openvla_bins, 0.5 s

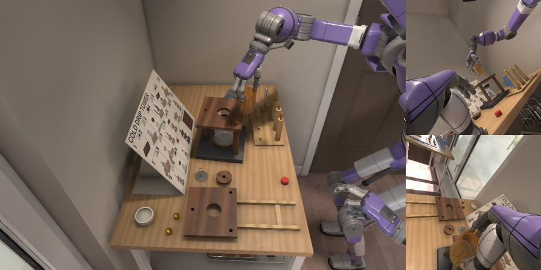R 151 -141 944, 6 74 67, -75 48 -46, 54, tips 15 12 124, 24 81 126, 6 81 125, -10 43 55. L 422 199 830, -50 9 86, 47 86 19, 73, tips 15 -3 125, 24 -91 126, 6 -90 125, -10 -40 66. Base. Camera 827, -5 -73 -68

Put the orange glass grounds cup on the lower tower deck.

75 116 158 129 145 144 104 128 128 128 128 128 128 128 128 128 128 128 128 128 128 128 128 128 128 194 128 128 128 128 128 128 128 128 128 128 128 128 128 128 128
